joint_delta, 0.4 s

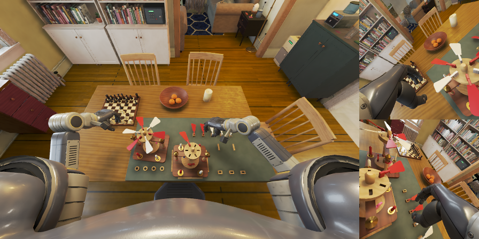R joints 86 45 -108 107 56 -55 -17, 402 -175 248, -3 5 -100, 74 67 1, 30, tips 15 24 124, 24 69 125, 6 69 125, -9 40 66, -22 39 59. L joints 99 34 -81 112 45 -77 -14, 414 340 318, 0 0 -100, -98 18 0, 36, tips 15 -21 125, 24 -72 126, 6 -72 125, -10 -40 66, -21 -39 60. Torso joints 775. Base. Head 0 58. Camera 101 0 871, 53 0 -85, 0 -100 0

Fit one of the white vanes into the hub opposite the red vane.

R557439491492346500653501t500500500i500500500m500500500r500500500l500500499 L499501501500500500501501t500500500i500500500m500500500l499500500 B500500500
